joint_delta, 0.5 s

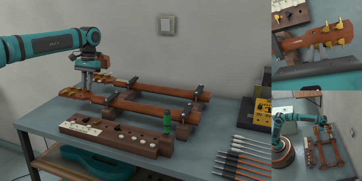R joints 16 21 73 -4 101 -13, 775 -222 105, -27 1 -96, 5 100 0, 17. Base. Camera -72 -845 555, 83 37 -42, 39 -92 -4

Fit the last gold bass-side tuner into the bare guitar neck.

R500499508500492500510 B500500500
